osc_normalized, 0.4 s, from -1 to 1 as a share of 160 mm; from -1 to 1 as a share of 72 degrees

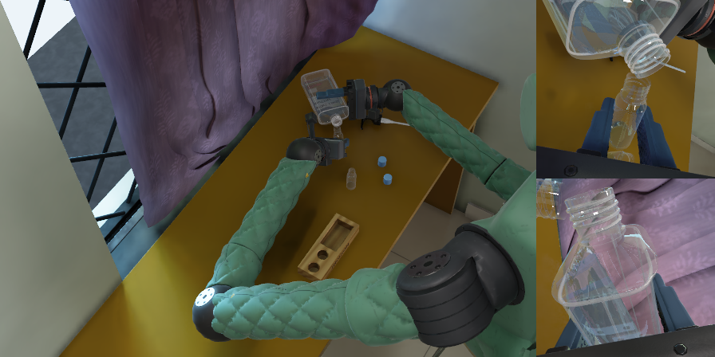R 853 -105 195, 52 86 -2, 11 -4 99, 49. L 745 -85 147, 24 -76 -61, -81 -50 31, 24. Base. Camera -254 763 1860, 49 -30 -82, -58 -81 -5

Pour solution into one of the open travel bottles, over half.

[0.000, -0.002, 0.013, -0.011, -0.034, 0.001, 0.29, 0.000, 0.000, 0.000, 0.000, 0.000, 0.000, 1.00, 0.000, 0.000, 0.000]
